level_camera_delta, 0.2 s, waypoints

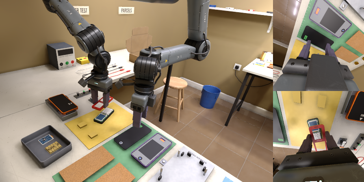R -128 432 644, 0 100 0, -91 -1 41, 46. L 44 410 516, -1 100 0, -39 0 -92, 52. Base. Camera 506, 4 49 87, 100 -8 0

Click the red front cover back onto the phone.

R511517488499501500490 L519496478500500499500 B500500500
